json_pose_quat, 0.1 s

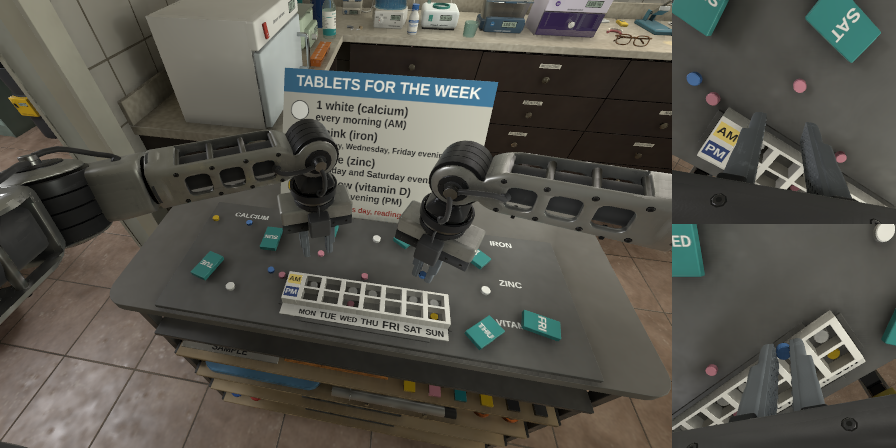R 437 -77 73, 1 0 -100, -41 -91 -1, 12. L 458 113 69, 0 0 -100, 41 -91 0, 31. Base. Camera 118 15 509, 67 13 -73, 18 -98 0
{"right": {"position": [0.437, -0.077, 0.073], "rotation": [0.002, -0.978, 0.208, -0.003], "gripper": 0.012}, "left": {"position": [0.458, 0.113, 0.069], "rotation": [0.001, -0.978, -0.209, 0.002], "gripper": 0.031}, "base": [0.000, 0.000, 0.000]}

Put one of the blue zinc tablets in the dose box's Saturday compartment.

{"right": {"position": [0.397, -0.071, 0.068], "rotation": [0.001, -0.978, 0.208, 0.000], "gripper": 0.009}, "left": {"position": [0.481, 0.114, 0.062], "rotation": [0.001, -0.978, -0.209, 0.000]}}
